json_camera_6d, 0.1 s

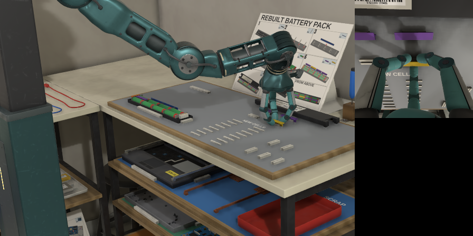R 290 3 1700, 6 95 32, 7 31 -95, 15, tips 0 -15 152, 13 8 151, -15 9 152. Base. Camera 594, -6 -95 -32
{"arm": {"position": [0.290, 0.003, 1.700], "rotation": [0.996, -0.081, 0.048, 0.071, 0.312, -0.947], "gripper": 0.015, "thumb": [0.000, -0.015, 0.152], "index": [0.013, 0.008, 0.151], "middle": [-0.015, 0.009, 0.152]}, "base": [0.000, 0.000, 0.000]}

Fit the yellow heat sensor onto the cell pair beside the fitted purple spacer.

{"arm": {"position": [0.285, -0.021, 1.694], "rotation": [0.996, -0.081, 0.048, 0.071, 0.312, -0.947], "gripper": 0.000, "thumb": [0.000, -0.012, 0.151], "index": [0.012, 0.007, 0.151], "middle": [-0.010, 0.006, 0.150]}, "base": [0.000, 0.000, 0.000]}
